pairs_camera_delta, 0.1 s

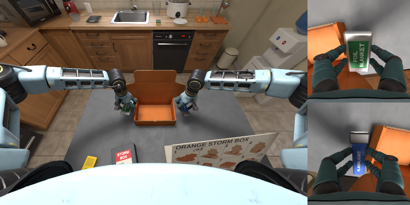R 184 22 618, 1 53 85, -98 15 -9, 27, tips 19 -21 131, 19 23 131, -19 22 131, -19 -22 131. L -159 22 620, -1 54 84, -98 -16 10, 53, tips 19 34 131, 19 -36 131, -19 -35 131, -19 34 131. Base. Head 0 57. Camera 660, 0 -54 -84

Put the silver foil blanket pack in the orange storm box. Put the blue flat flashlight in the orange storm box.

R: position x=-75 y=-5 z=+2 rotation rx=-0.1 ry=+4.1 rz=+7.4 grip=-15 thumb thumb_x=+0 thumb_y=+7 thumb_z=-2 index index_x=+0 index_y=-12 index_z=-4 middle middle_x=+0 middle_y=-13 middle_z=-4 ring ring_x=+0 ring_y=+13 ring_z=-5 | L: position x=+51 y=-3 z=+0 rotation rx=-0.1 ry=-3.6 rz=-6.6 grip=-15 thumb thumb_x=+0 thumb_y=-9 thumb_z=-1 index index_x=+0 index_y=+14 index_z=-2 middle middle_x=+0 middle_y=+14 middle_z=-2 ring ring_x=+0 ring_y=-13 ring_z=-2 | base forward=+0 left=+0 turn_left=+0.0
